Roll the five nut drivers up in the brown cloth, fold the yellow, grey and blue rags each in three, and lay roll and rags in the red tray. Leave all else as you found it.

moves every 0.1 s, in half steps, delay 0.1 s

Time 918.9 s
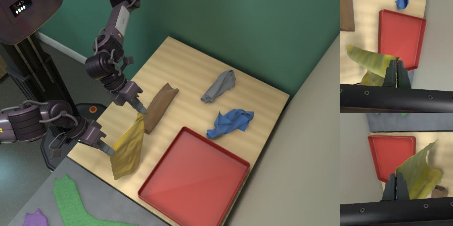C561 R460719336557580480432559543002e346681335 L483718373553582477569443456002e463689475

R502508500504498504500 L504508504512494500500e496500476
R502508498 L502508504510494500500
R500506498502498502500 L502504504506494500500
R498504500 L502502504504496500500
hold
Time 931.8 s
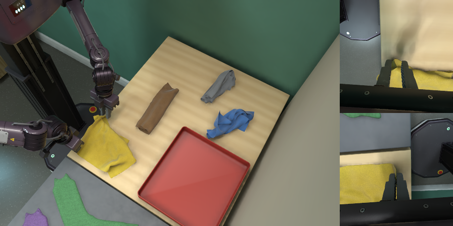C561 R415781366511599507416505554002e334686348 L438783404491596475584494447018e407699494

L498504498
L496504498500500502500
L496504498
L496506498
L496504498
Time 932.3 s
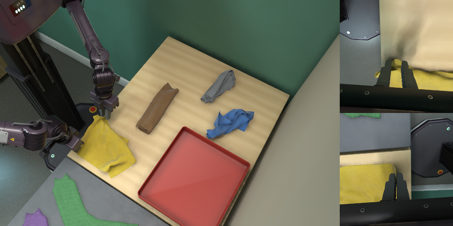C561 R415781366511599507416505554002e334686348 L438784403490596475584495446018e407699493

L496502500
hold
hold
L500498502
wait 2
Le524502506
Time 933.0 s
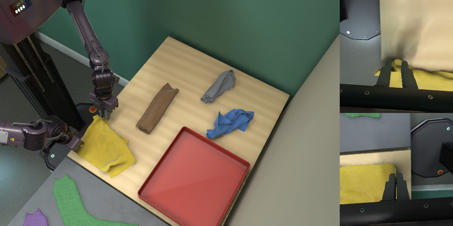C561 R415781366511599507416505554002e334686348 L437784402490596475584495446018e407699492

Le552504516
L502500502e566504519
L500500502e570504515
Le572500511
Le574496507
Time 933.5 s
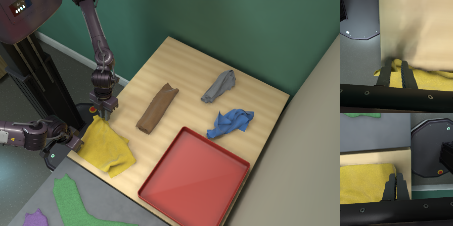C561 R415781366511599507416505554002e334686348 L437784402491596475584494447018e420700496

Le574492501
Le574490497
Le576486493
Le574484489
Le574480483
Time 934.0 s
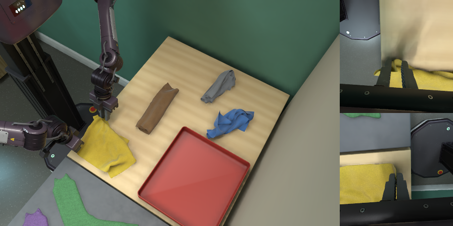C561 R415781366511599507416505554002e334686348 L437784402491596475584494446018e441697497

Le572476479
Le568474475
Le564472471
Le562470467
Le542476474
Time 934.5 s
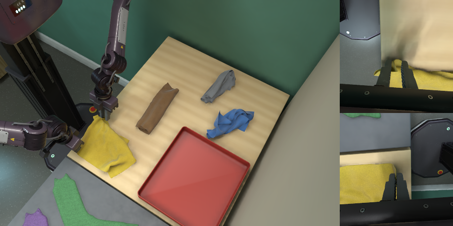C561 R415781366511599507416505554002e334686348 L437784402491596475584494447018e460690491

hold
hold
hold
R500492502 L502488506
R504486500498500498500 L506476510498500502505
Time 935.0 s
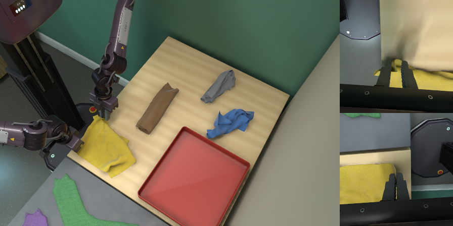C561 R415781366511599507416505554002e334686348 L437784402490596475584495446018e465687488

R508478498498500496500 L510462512
R512470498498498494500 L512454514496500502508
R516462496496496492500 L514454514494498502500
R518458496496494490500 L514458516490496504509
R522456494496490490500e494494492 L514462514486494504500
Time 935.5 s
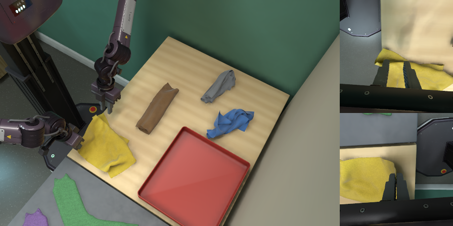C561 R418773365516599505415511552002e333684346 L441773405489595471585494448027e468684495

R524454492496488490500 L514466514484492504500
R526452494496486488500 L514470512484490504500
R530450492496486488500 L516472512482488504503
R530448490496486488500 L516474510482488504500
R532448490496484488500 L516476510482488504500
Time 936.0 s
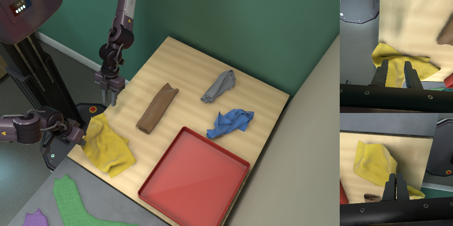C561 R426760363526596504411522541002e332682343 L445765409489589456590490457030e470677509

R534448490496484488500 L512476508482488504500
R534446490496486488500 L514478508482490504500
R532446490496486488500 L514480508482490504500
R534446488496486488500 L512478506482488504504
R534446490496486488500 L510480504484488504500
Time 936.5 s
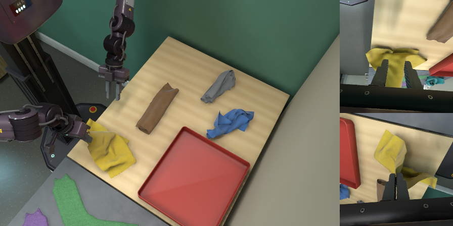C561 R435745360536593505410534527002e335679338 L449759411491580441594488469030e468671519

R534446490496486488500 L510480502482490504505
R532444488496484488500 L510480500482490504500
R530446490496484488500 L508478498482488506506
R528446490496486486500 L506478498482488506500
R528446490496486486500 L506478496482488504500
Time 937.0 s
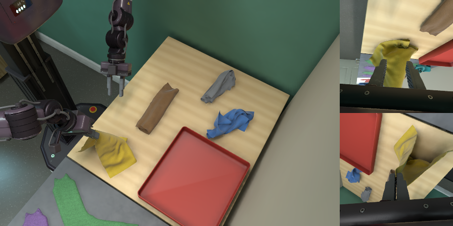C561 R444731357546589507411545513002e339678334 L452753411495569428597488481036e466667525

R526446490496484486500 L506478496480488504500
R526446492496484486500 L504480494480488504500
R528446492496486484500 L506480494480488504500
R528446490494484484500e512496492 L504480494480488504503e496502502
R526444490494484486500e514498492 L504480492482488504500
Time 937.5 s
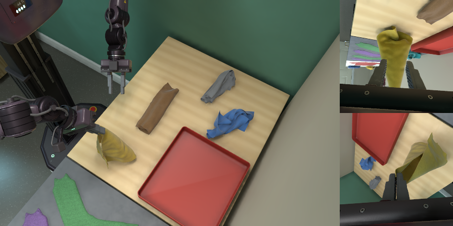C561 R452716354556582511418557499002e342675330 L454747409501555416599490494036e463666529

R524446492496486486500 L504480490480490506500
R526446490496486484500 L502480490480490506500
R526444490496484484500 L502480490480488504500
R524444492496484486500 L500482490482488504500
R524446492496484486500 L500482488482488504500
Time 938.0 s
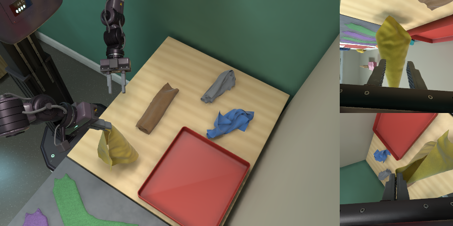C561 R460701351565574517427567485002e345673327 L456742406508539408600494506039e461668529

R522448492494486486500 L500482486482488504500
R520452492496488488500 L500484488482490504500
R514462494498490490500 L498488490486492504500
R510472498498492492500 L500492494492494502500
R504486500 L500494498
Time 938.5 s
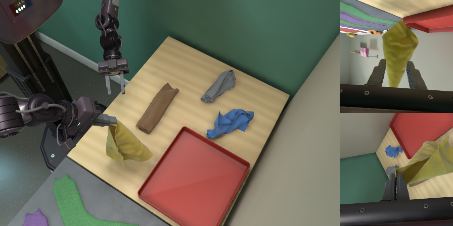C561 R466689349570568522437574474002e349671325 L456738403515526405599500516039e457673527

L498498500498500500500
R498498502
hold
L498498502
hold
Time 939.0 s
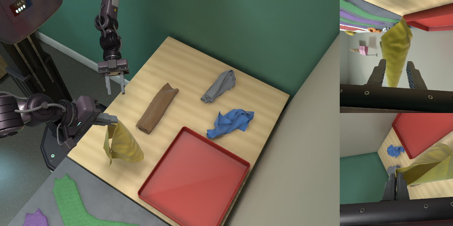C561 R466688349571567523438574473002e350671324 L456738402516524404599500516039e456674527

R498498500
hold
hold
L498498500
hold
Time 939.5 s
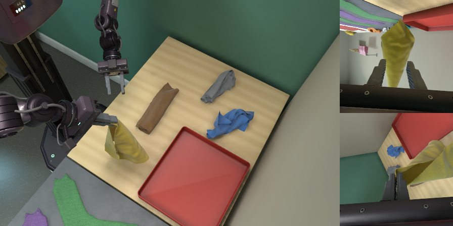C561 R466688349571567523438574473002e350671324 L456738402516524404599500516039e456674527

hold
L498500502
hold
hold
hold
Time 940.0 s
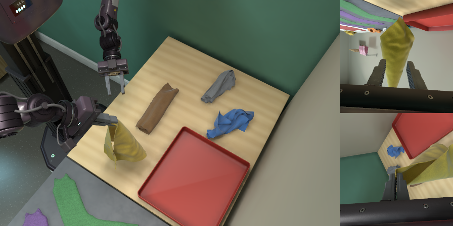C561 R466688349571567523438574473002e350671324 L456738402516524404599500516039e456674527

hold
hold
hold
hold
hold
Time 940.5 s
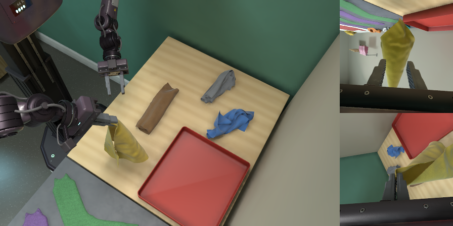C561 R466688349571567523438574473002e350671324 L456738402516524404599500516039e456674527

hold
hold
hold
hold
hold
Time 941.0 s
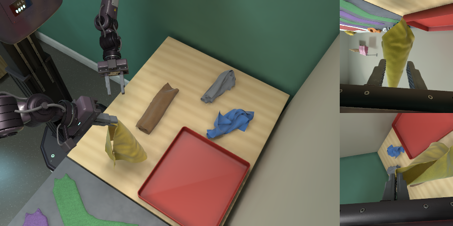C561 R466688349571567523438574473002e350671324 L456738402516524404599500516039e456674527

hold
hold
hold
hold
hold
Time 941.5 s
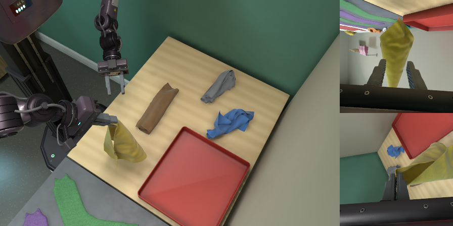C561 R466688349571567523438574473002e350671324 L456738402516524404599500516039e456674527

hold
hold
hold
hold
hold
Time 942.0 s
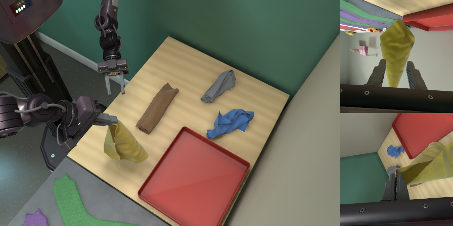C561 R466688349571567523438574473002e350671324 L456738402516524404599500516039e456674527

hold
hold
hold
hold
hold
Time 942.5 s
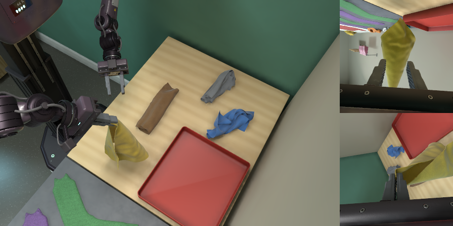C561 R466688349571567523438574473002e350671324 L456738402516524404599500516039e456674527

hold
hold
hold
hold
hold
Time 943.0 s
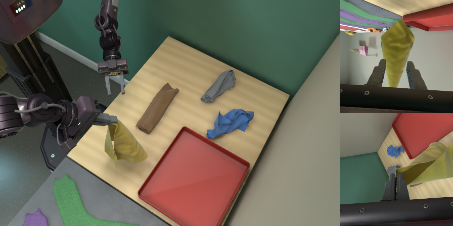C561 R466688349571567523438574473002e350671324 L456738402516524404599500516039e456674527

hold
hold
hold
hold
R498498502494496498500
R500498502488492498500
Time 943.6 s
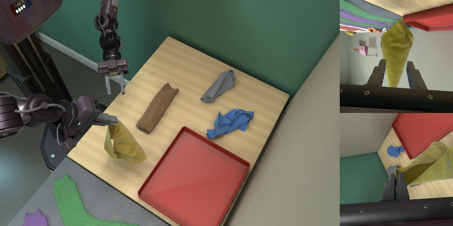C561 R466688349571567523439574473002e350671324 L456738402516524404599500516039e456674527

R502498502484486498500
R504500502480482496500
R504500502474480496500
R504498504472480496500
R504498504472478494500
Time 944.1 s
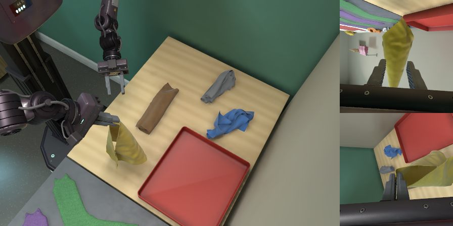C561 R467688349570569520447568450002e352669323 L456738402516524404599500516039e456674527

R504500504472478494500
R504498502472478496500
R504498502472478496500
R506498502472478494500
R506500504472478494500
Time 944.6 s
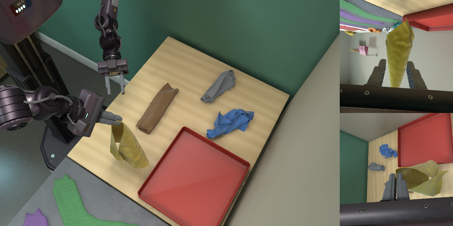C561 R469688349569570516463554424002e355668321 L456738402516524404599500516039e456674527

R504498504472478496500
R504498504472478496500
R504498502472478494500
R504498504474478494500
R504498502472478496500
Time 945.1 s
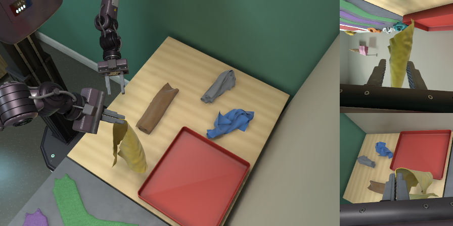C561 R471688350570570512484532407002e357666320 L456738402516524404599500516039e456674527

R506498502472478496500
R506498504472478496500
R504498504472478494500
R504498504472478494500e504504502
R504498502472478496500
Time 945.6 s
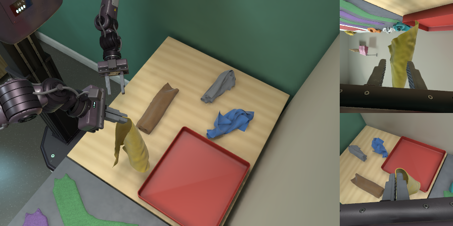C561 R473688350571570508505506400002e359665320 L456738402516524404599500516039e456674527

R504500502472478496500
R506498502472478494500
R506498502472478494500
R504498504474478496500
R504498504476480496500
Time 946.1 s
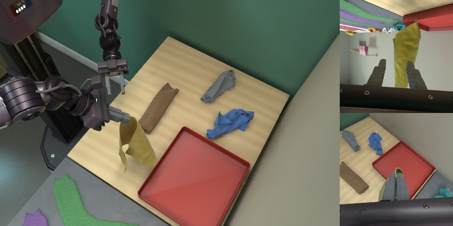C561 R475688350573569505526480406002e359665319 L456738402516524404599500516039e456674527

R504498502476482496500
R502500502480486496500
R500498502488490496500
R498498502494494498500
hold
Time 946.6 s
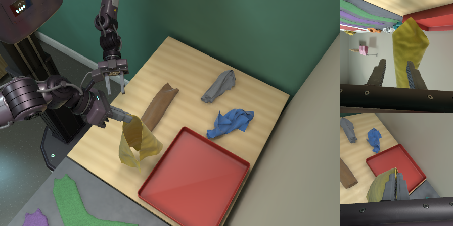C561 R476688351574567504537463415002e359664319 L456738402516524404599500516039e456674527

hold
hold
hold
hold
hold
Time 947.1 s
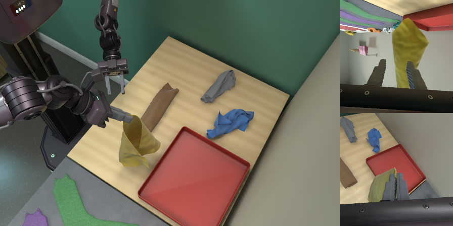C561 R476688351574567504537463415002e359664319 L456738402516524404599500516039e456674527

hold
hold
hold
hold
hold
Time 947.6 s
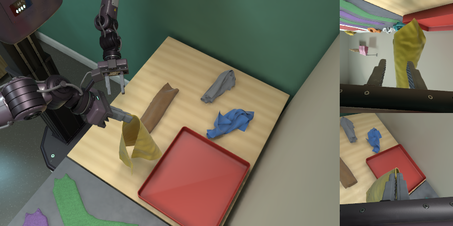C561 R476688351574567504537463415002e359664319 L456738402516524404599500516039e456674527

hold
hold
hold
hold
hold
